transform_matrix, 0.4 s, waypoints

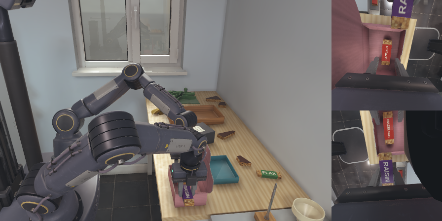R 495 -150 116, 1 9 -100, 100 -6 0, 34. L 520 -14 90, -1 -10 -99, -100 6 0, 46. Base. Camera 287 -776 736, 18 89 -42, 98 -18 3
right matrix: 0.055 0.998 0.006 0.495 0.994 -0.055 0.090 -0.150 0.091 0.001 -0.996 0.116; gripper: 0.034
left matrix: -0.054 -0.998 -0.009 0.520 -0.993 0.055 -0.105 -0.014 0.105 0.003 -0.994 0.090; gripper: 0.046
base: 0.000 0.000 0.000

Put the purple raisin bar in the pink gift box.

right matrix: 0.055 0.998 0.001 0.506 0.995 -0.055 0.084 -0.059 0.084 -0.004 -0.996 0.109; gripper: 0.031
left matrix: -0.054 -0.999 -0.006 0.528 -0.997 0.055 -0.051 0.067 0.052 0.003 -0.999 0.182; gripper: 0.026
